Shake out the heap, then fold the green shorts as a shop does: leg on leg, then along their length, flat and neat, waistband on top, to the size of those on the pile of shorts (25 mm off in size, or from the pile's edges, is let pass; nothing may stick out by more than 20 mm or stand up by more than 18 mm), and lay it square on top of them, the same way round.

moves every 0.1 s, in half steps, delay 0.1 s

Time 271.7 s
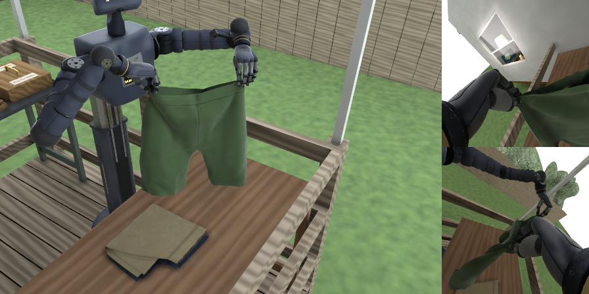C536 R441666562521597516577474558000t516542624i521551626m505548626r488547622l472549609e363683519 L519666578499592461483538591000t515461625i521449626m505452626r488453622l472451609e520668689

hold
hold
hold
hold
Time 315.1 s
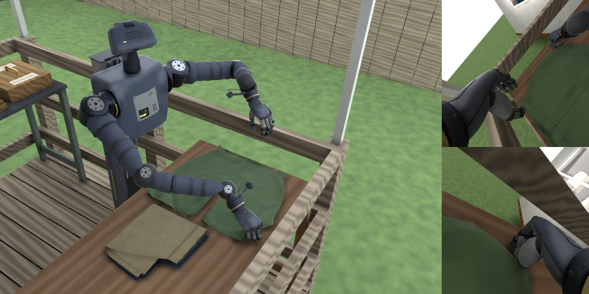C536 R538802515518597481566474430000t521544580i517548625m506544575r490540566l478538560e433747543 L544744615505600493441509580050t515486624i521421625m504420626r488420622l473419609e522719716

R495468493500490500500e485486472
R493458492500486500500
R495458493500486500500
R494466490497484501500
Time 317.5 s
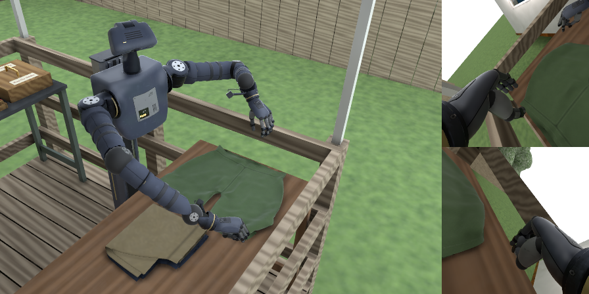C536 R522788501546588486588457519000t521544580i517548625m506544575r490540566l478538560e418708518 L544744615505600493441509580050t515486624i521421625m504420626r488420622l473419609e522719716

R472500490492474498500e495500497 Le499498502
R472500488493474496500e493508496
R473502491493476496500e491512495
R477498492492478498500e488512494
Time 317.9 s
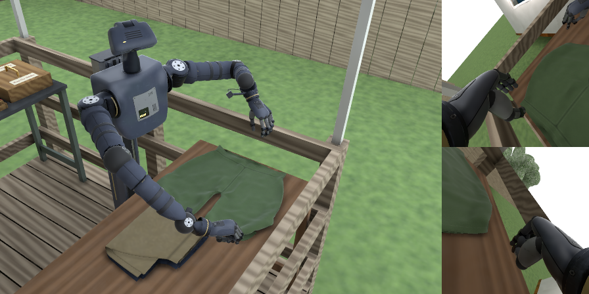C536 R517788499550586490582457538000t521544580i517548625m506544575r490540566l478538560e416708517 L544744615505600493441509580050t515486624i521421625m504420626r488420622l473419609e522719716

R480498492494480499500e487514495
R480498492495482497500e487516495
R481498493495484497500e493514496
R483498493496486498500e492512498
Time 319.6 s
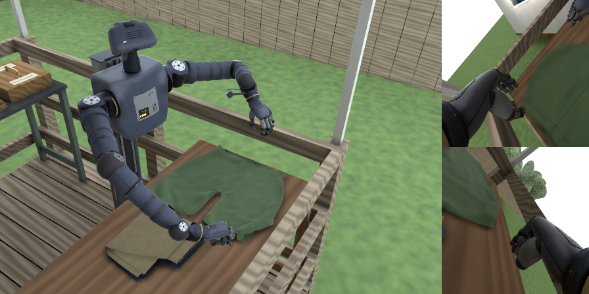C536 R513788497551586492578458546000t521544580i517548625m506544575r490540566l478538560e410713514 L544744615505600493441509580050t515486624i521421625m504420626r488420622l473419609e522719716

R521496511508526502500
R522496514508528502500
R522498518509530505500
R521498520509530505500
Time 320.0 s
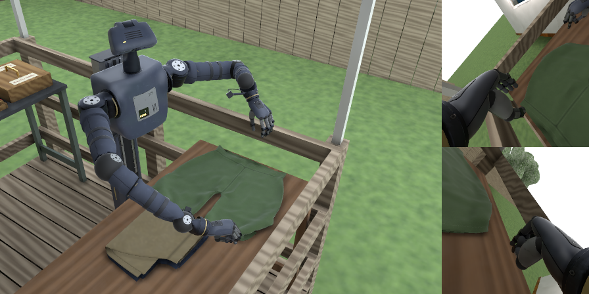C536 R518788500547587487586457527000t521544580i517548625m506544575r490540566l478538560e409714514 L544744615505600493441509580050t515486624i521421625m504420626r488420622l473419609e522719716

R523496521509532505500
R522498523509532505500
R520496526509532505500
R519496524509534505500e493574517
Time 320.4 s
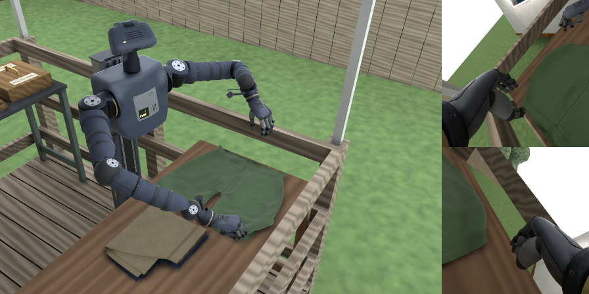C536 R522788505540590483592460502000t521544580i517548625m506544575r490540566l478538560e407724515 L544744615505600493441509580050t515486624i521421625m504420626r488420622l473419609e522719716

R519496524509534505500
R518498525509532505500
R518496525507530504500
R517498524508528502500
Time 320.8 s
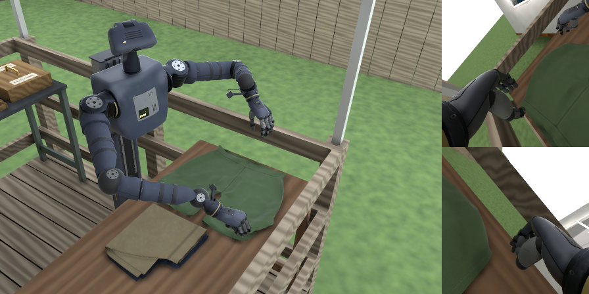C536 R526788510532593481590464477000t521544580i517548625m506544575r490540566l478538560e411734520 L544744615505600493441509580050t515486624i521421625m504420626r488420622l473419609e522719716

R515500524508526502500
R513504523506524501500
R509514521507522499500
R508526520507520499500
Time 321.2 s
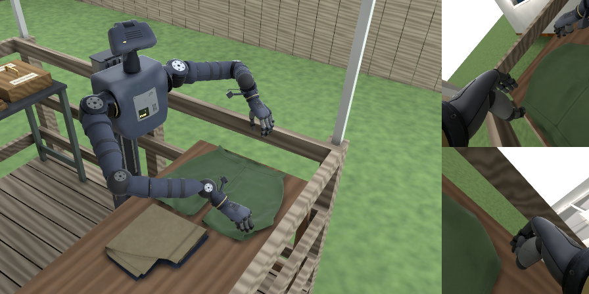C536 R529789515527594481584467458000t521544580i517548625m506544575r490540566l478538560e416739524 L544744615505600493441509580050t515486624i521421625m504420626r488420622l473419609e522719716

R506528519507516499500
R505524516505512498500
R502514510
hold
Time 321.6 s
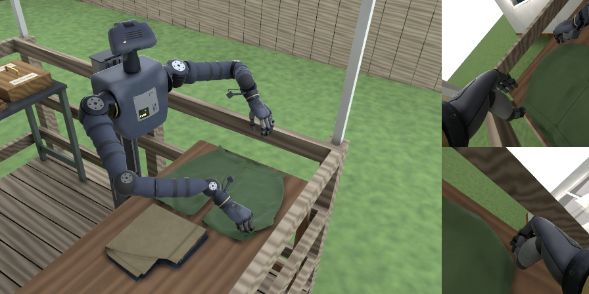C536 R530795519526595483579469447000t521544580i517548625m506544575r490540566l478538560e418743528 L544744615505600493441509580050t515486624i521421625m504420626r488420622l473419609e522719716

hold
R500498500500500500500
hold
R500500500
R500502500
R500506500
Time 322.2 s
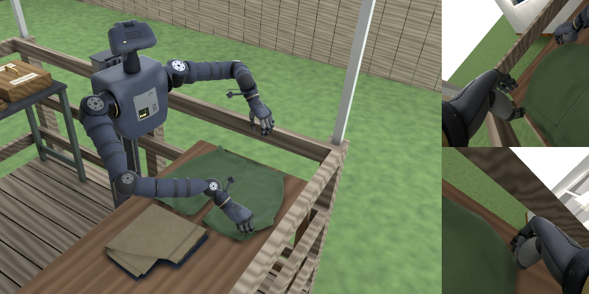C536 R530795519526595483579469447000t521544580i517548625m506544575r490540566l478538560e419744528 L544744615505600493441509580050t515486624i521421625m504420626r488420622l473419609e522719716

R500506500
R498508499
R498508499
R500510500
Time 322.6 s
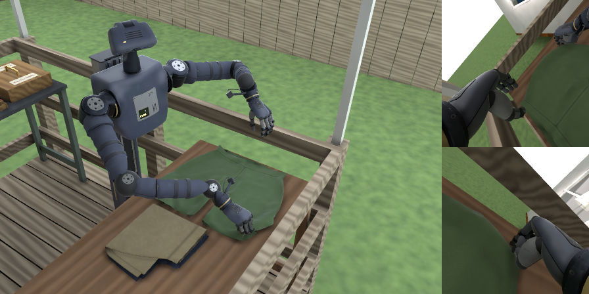C536 R530797519526595483579469447000t521544580i517548625m506544575r490540566l478538560e419745529 L544744615505600493441509580050t515486624i521421625m504420626r488420622l473419609e522719716

R500510500
R499510502
R498508504
R498508504e502500501
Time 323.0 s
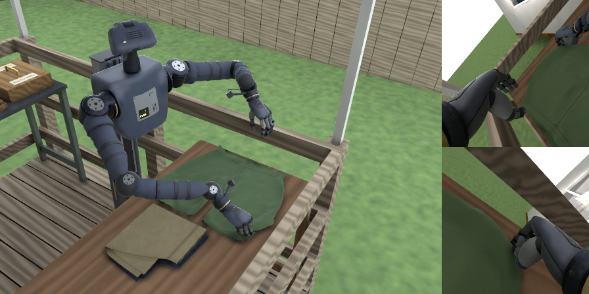C536 R530800519526595483579469447000t521544580i517548625m506544575r490540566l478538560e419746530 L544744615505600493441509580050t515486624i521421625m504420626r488420622l473419609e522719716

R499508502
R499504502
R496504503
hold
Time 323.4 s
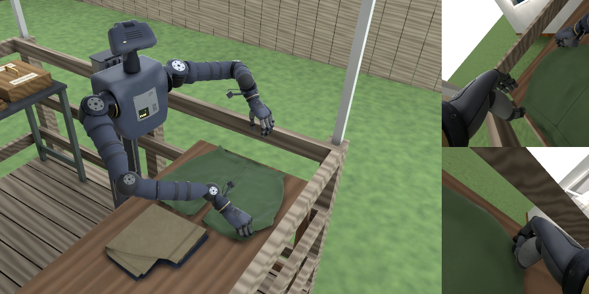C536 R530802520526595483579469447000t521544580i517548625m506544575r490540566l478538560e419746530 L544744615505600493441509580050t515486624i521421625m504420626r488420622l473419609e522719716

hold
Ri500499500
hold
hold
R502498496
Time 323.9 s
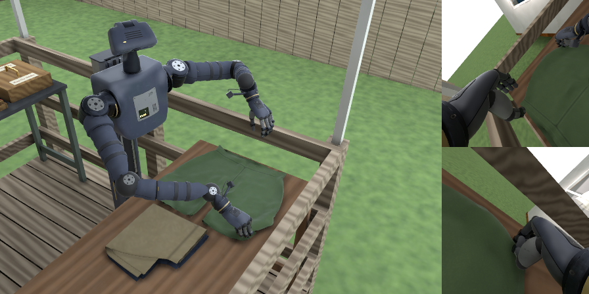C536 R529802520526595483579469447000t521544580i517548624m506544575r490540566l478538560e419746530 L544744615505600493441509580050t515486624i521421625m504420626r488420622l473419609e522719716

R503500495
R504500493i499501500
R504498493502500501500
R505498491
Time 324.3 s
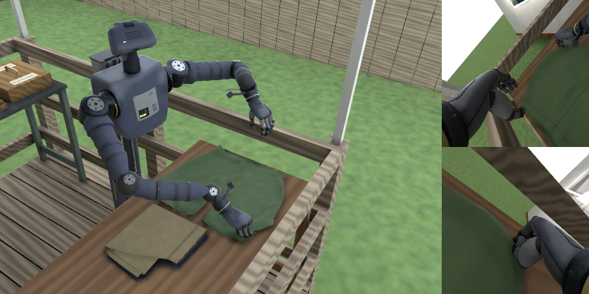C536 R530802519526595483579469447000t521544580i518546624m506544575r490540566l478538560e419746530 L544744615505600493441509580050t515486624i521421625m504420626r488420622l473419609e522719716

R506500489
R506500489
R505498487
R504498484
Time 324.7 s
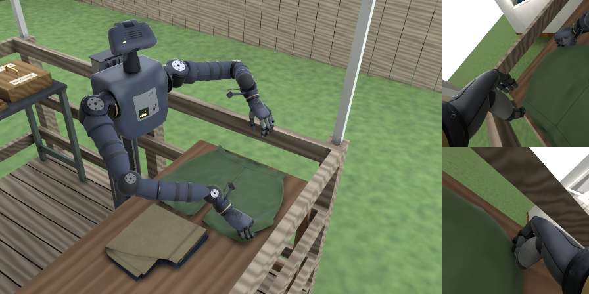C536 R531802517526595483579470447000t521544580i518545624m506544575r490540566l478538560e421745531 L544744615505600493441509580050t515486624i521421625m504420626r488420622l473419609e522719716

R503498486i499503501
R501498485i499504501
R500498487
R500500487i499504501
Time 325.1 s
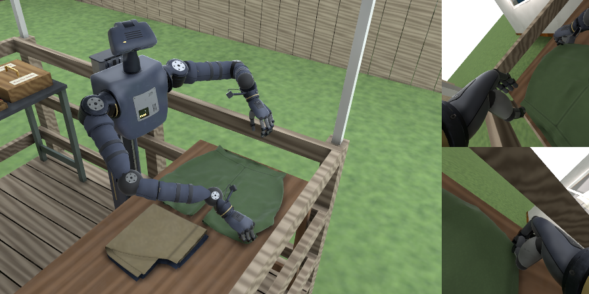C536 R532802514525595483579470447000t521544580i518546624m506544575r490540566l478538560e421745531 L544744615505600493441509580050t515486624i521421625m504420626r488420622l473419609e522719716

R499500488
R498498487i499505502
R497498489
R497500492i498505502
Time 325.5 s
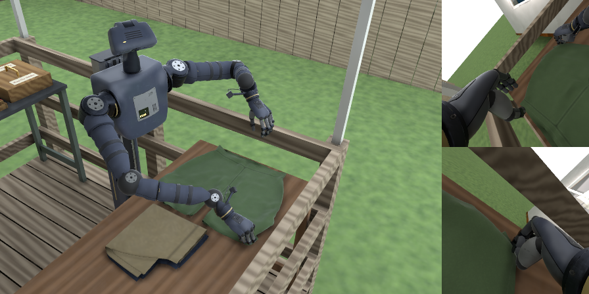C536 R531802511526595483579469447000t521544580i517547624m506544575r490540566l478538560e421744530 L544744615505600493441509580050t515486624i521421625m504420626r488420622l473419609e522719716

R498500495
hold
R499500497
hold
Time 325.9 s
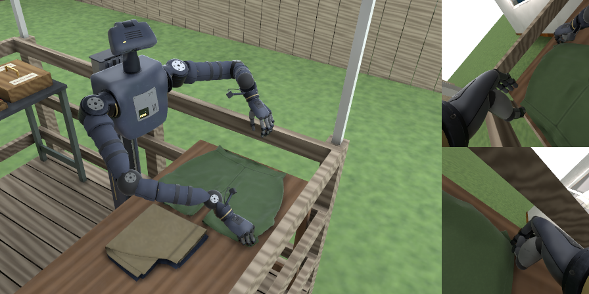C536 R531802510526595483579469447000t521544580i517550625m506544575r490540566l478538560e421744530 L544744615505600493441509580050t515486624i521421625m504420626r488420622l473419609e522719716

Ri499501500
hold
R500496500i500499500
R500490500i500497499
R501486498i500498499
R500484500i500499500
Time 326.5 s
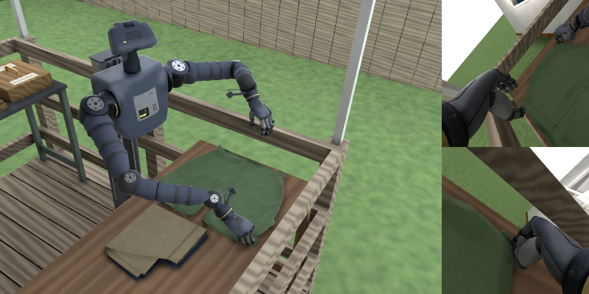C536 R531801510525595483579470447000t521544580i517548624m506544575r490540566l478538560e420744530 L544744615505600493441509580050t515486624i521421625m504420626r488420622l473419609e522719716

R502482501
R502482501
R502484501i500499500
R500484500
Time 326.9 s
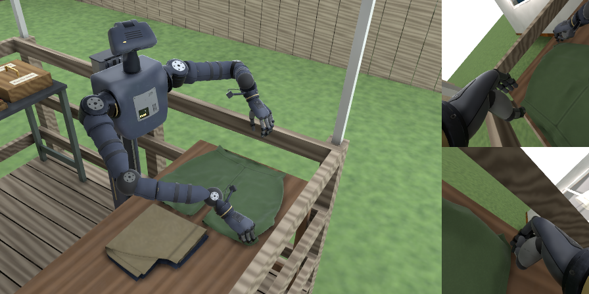C536 R531798510525595483579470447000t521544580i517548625m506544575r490540566l478538560e420742529 L544744615505600493441509580050t515486624i521421625m504420626r488420622l473419609e522719716

R501486498497500501500
R503490499
R505494503500500500500
R509496505
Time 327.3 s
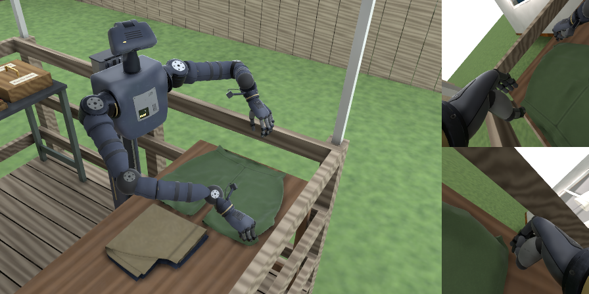C536 R532796510525595482579469447000t521544580i517547624m506544575r490540566l478538560e421742529 L544744615505600493441509580050t515486624i521421625m504420626r488420622l473419609e522719716

R513496509
R518496514e520494510
R520496513
R519498512
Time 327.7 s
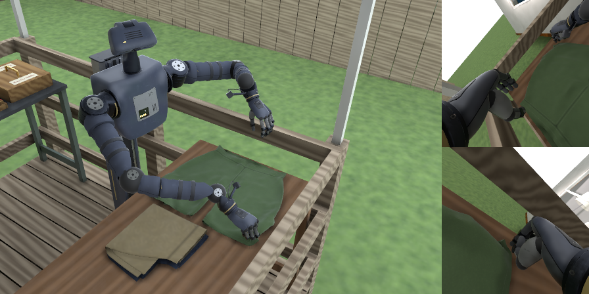C536 R536795512525595483579469447000t521544580i517547624m506544575r490540566l478538560e425741531 L544744615505600493441509580050t515486624i521421625m504420626r488420622l473419609e522719716

R513498509
R508498506
R504504502
R500510500
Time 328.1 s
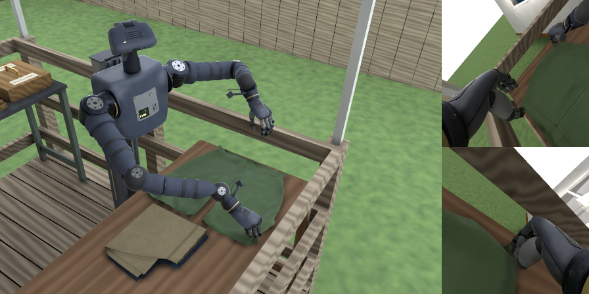C536 R538796514525595483579469447000t521544580i517547624m506544575r490540566l478538560e427741533 L544744615505600493441509580050t515486624i521421625m504420626r488420622l473419609e522719716

R498514499
R500516500
R499514502
R499512502
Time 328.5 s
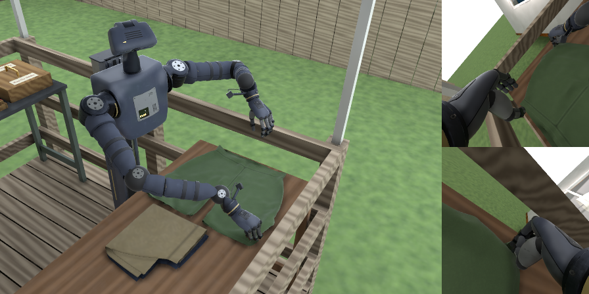C536 R538800514525595483579469447000t521544580i517547624m506544575r490540566l478538560e427743534 L544744615505600493441509580050t515486624i521421625m504420626r488420622l473419609e522719716

R500508500
R500508500
R498506499
R498504499
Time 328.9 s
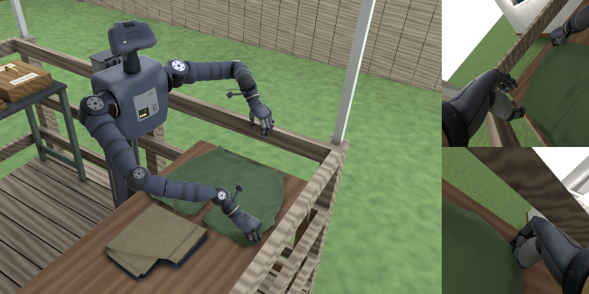C536 R538802514525595483579469447000t521544580i517547624m506544575r490540566l478538560e427743535 L544744615505600493441509580050t515486624i521421625m504420626r488420622l473419609e522719716

R498502499
hold
Ri500501500
hold
Ri500502501
R499502497
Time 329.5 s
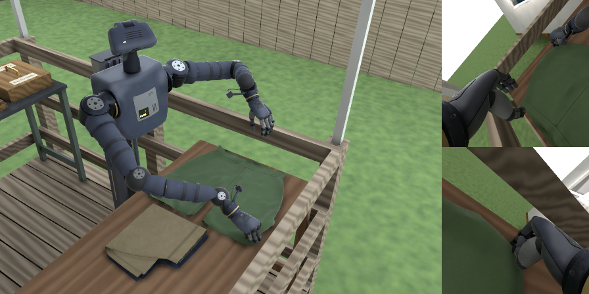C536 R538802514526595483579469447000t521544580i518546624m506544575r490540566l478538560e427744535 L544744615505600493441509580050t515486624i521421625m504420626r488420622l473419609e522719716

R500502496i499503501
R500502491
R499502488i499503501
R500502487
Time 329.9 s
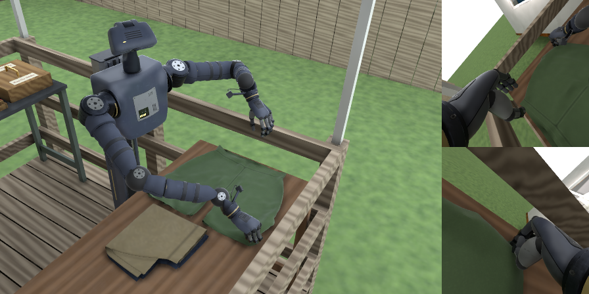C536 R538802513526595483579469447000t521544580i517548624m506544575r490540566l478538560e428743535 L544744615505600493441509580050t515486624i521421625m504420626r488420622l473419609e522719716

R499502484
R499502484
R499502484
R499502484
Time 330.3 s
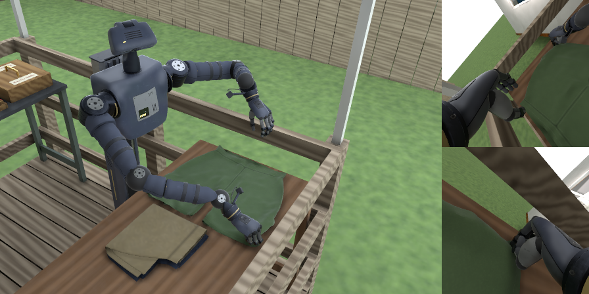C536 R538802510526595483579469447000t521544580i517548625m506544575r490540566l478538560e428743535 L544744615505600493441509580050t515486624i521421625m504420626r488420622l473419609e522719716

R499502484
R499502484
R498502486
R498502487i500501500
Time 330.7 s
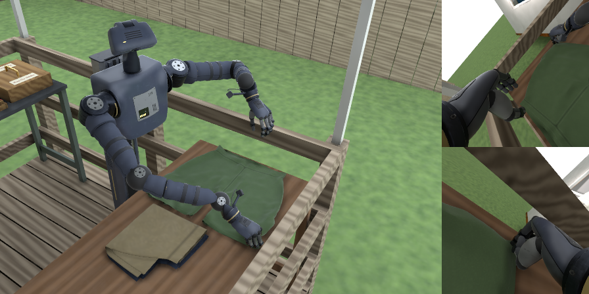C536 R538802507526595483579469447000t521544580i517548625m506544575r490540566l478538560e429742535 L544744615505600493441509580050t515486624i521421625m504420626r488420622l473419609e522719716

R498502487
R497502489
R497502492i499500500
Ri500499500
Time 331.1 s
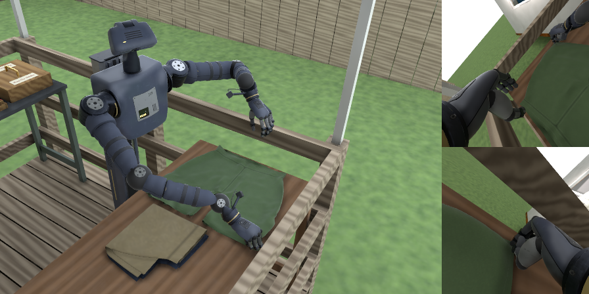C536 R538802505526595483579469447000t521544580i517548624m506544575r490540566l478538560e429742535 L544744615505600493441509580050t515486624i521421625m504420626r488420622l473419609e522719716

hold
Ri500501501
hold
Ri499502501
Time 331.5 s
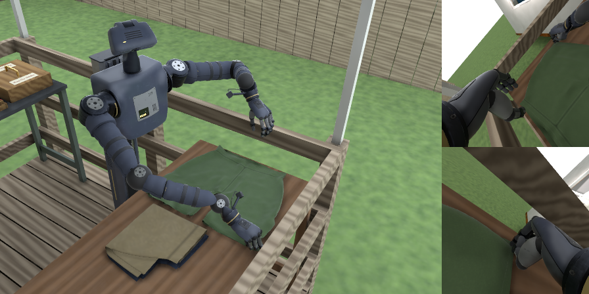C536 R538802505526595483579469447000t521544580i518547624m506544575r490540566l478538560e429742535 L544744615505600493441509580050t515486624i521421625m504420626r488420622l473419609e522719716

R497502496i499503501
R499502493
R498502490
R498502490
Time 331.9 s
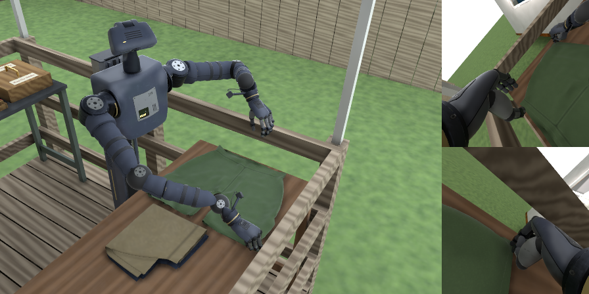C536 R538802504526595483579469447000t521544580i517548625m506544575r490540566l478538560e429742535 L544744615505600493441509580050t515486624i521421625m504420626r488420622l473419609e522719716

R498502487
R498502487
R498502487
R498502487
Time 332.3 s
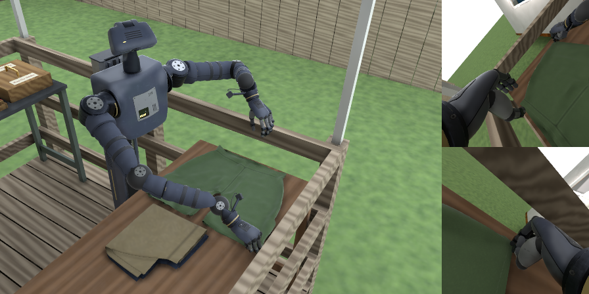C536 R537802502526595483579469447000t521544580i517548625m506544575r490540566l478538560e429741535 L544744615505600493441509580050t515486624i521421625m504420626r488420622l473419609e522719716

R498502490
R499502493
R498502495500500500500
hold
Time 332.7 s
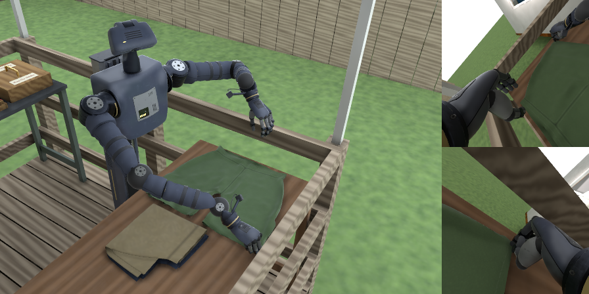C536 R537802501526595483579469447000t521544580i517548624m506544575r490540566l478538560e429741535 L544744615505600493441509580050t515486624i521421625m504420626r488420622l473419609e522719716

hold
hold
R499492497 L494502503502498501500
R499480497 L486506506502496501500
R499472497e497482485 L482508509502494501500
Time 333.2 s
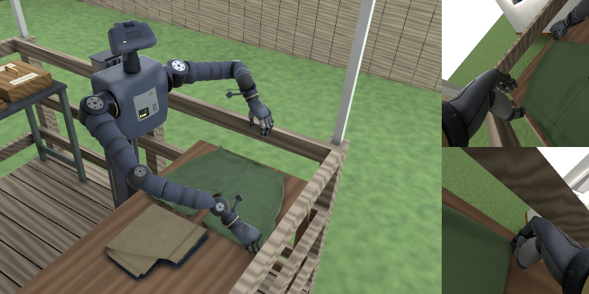C536 R537800500526595483579469447000t521544580i517549625m506544575r490540566l478538560e429741534 L542745616505600493440508580050t515486624i521421625m504420626r488420622l473419609e522719717

R497470501501500503500i500499500e497480485 L478510511502492501500
R493474505503500504500 L476514515502492501500
R488478510504498505500 L476518517502492501500
R475482514503498506500 L476522517504492502500
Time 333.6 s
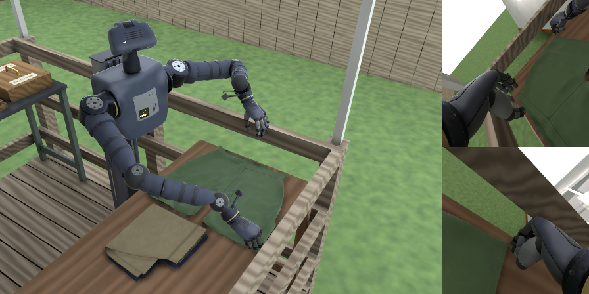C536 R536795501523596484580472447000t521544580i517548625m506544575r490540566l478538560e426737530 L537748619504600495435507576050t515486624i521421625m504420626r488420622l473419609e520719719

R467484521503498506500 L477524518504490502500
R458488523504500505500 L479524518501490503500
R454490528504500505500 L483524520501492503500
R450492530503498504500 L487524520502494501500
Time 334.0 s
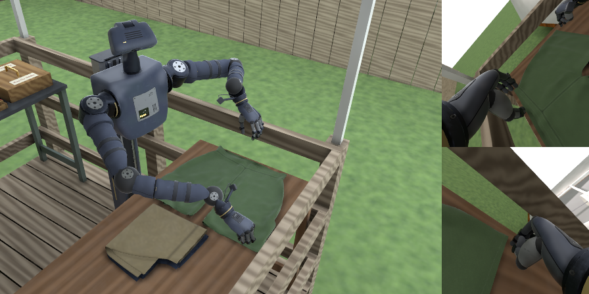C536 R527793506520597487581476447000t521544580i517548625m506544575r490540566l478538560e417737524 L533754623503600497430504571050t515486624i521421625m504420626r488420622l473419609e518719723

R453492530503498504500 L488522519502494501500
R458494525503500504500e465496482 L492520516502494501500
R467498521503500504500 L494516511502496501500
R480498512 L497508505
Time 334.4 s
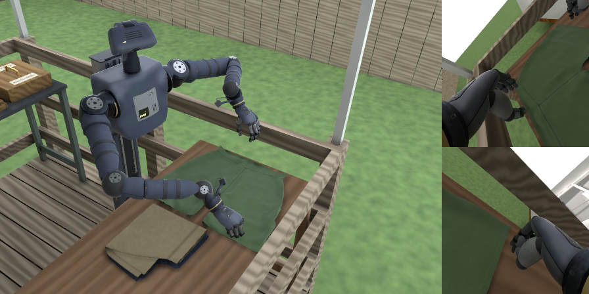C536 R518792512518598488582478447000t521544580i517548625m506544575r490540566l478538560e409737520 L531759627502600498427503568050t515486624i521421625m504420626r488420622l473419609e516718726

L499500502500498500500
hold
hold
hold
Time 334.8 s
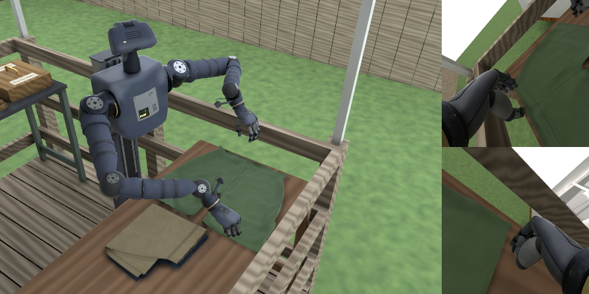C536 R517792513517598489582479447000t521544580i517548625m506544575r490540566l478538560e408737520 L531759627502600498427503568050t515486624i521421625m504420626r488420622l473419609e516718726

hold
L502498501
L503498499
hold
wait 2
